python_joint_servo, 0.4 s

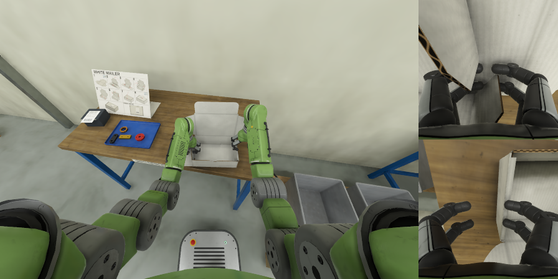R joints -1 5 52 56 122 147 33, 550 -189 81, 1 2 -100, 2 100 3, 52, tips 18 -35 134, 18 33 134, -18 33 134, -18 -35 133. L joints -9 28 0 80 135 126 53, 586 114 -3, 11 -1 -99, 3 100 -1, 12, tips 18 12 125, 18 -16 125, -18 -15 129, -18 14 129. Torso joints 766. Base. Head 0 52. Camera 100 -2 726, 62 0 -79, 0 -100 0
right.servo_j([-0.009, 0.089, 0.911, 0.973, 2.124, 2.574, 0.568])
right.gripper.move(0.052)
right.move_thumb(0.018, -0.035, 0.134)
right.move_index(0.018, 0.033, 0.134)
right.move_middle(-0.018, 0.033, 0.134)
right.move_ring(-0.018, -0.035, 0.133)
left.servo_j([-0.163, 0.482, -0.006, 1.389, 2.362, 2.196, 0.927])
left.gripper.move(0.012)
left.move_thumb(0.018, 0.012, 0.125)
left.move_index(0.018, -0.016, 0.125)
left.move_middle(-0.018, -0.015, 0.129)
left.move_ring(-0.018, 0.014, 0.129)
torso.move(0.766)
base.move(0.000, 0.000, 0.000)
head.move(0.000, 0.907)

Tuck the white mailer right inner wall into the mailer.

right.servo_j([-0.093, 0.063, 0.942, 0.982, 2.050, 2.631, 0.596])
right.gripper.move(0.047)
right.move_thumb(0.018, -0.028, 0.131)
right.move_index(0.018, 0.033, 0.131)
right.move_middle(-0.018, 0.033, 0.131)
right.move_ring(-0.018, -0.029, 0.131)
left.servo_j([-0.160, 0.467, -0.026, 1.383, 2.391, 2.138, 0.955])
left.gripper.move(0.016)
left.move_thumb(0.018, 0.015, 0.130)
left.move_index(0.018, -0.016, 0.130)
left.move_middle(-0.018, -0.013, 0.129)
left.move_ring(-0.018, 0.014, 0.130)
torso.move(0.765)
